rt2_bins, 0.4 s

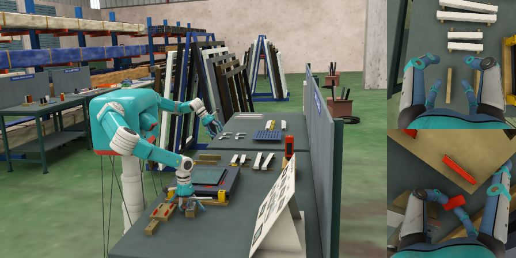R 394 -371 0, 0 0 -100, 21 98 0, 19, tips 0 -17 111, 91 0 113, 0 15 111, -91 0 113. L 441 339 177, 58 -1 -81, 57 -70 42, 60, tips 0 37 123, 37 0 123, 0 -36 123, -37 0 123. Base. Camera 772 -1847 712, -21 95 -22, 98 20 -5

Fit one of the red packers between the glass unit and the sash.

0 128 128 134 128 128 128 247 128 128 128 128 128 128 128 127 128 129 128 129 128 128 128 128 128 128 134 128 128 128 128 128 128 128 128 128 128 128 128 128 128 128
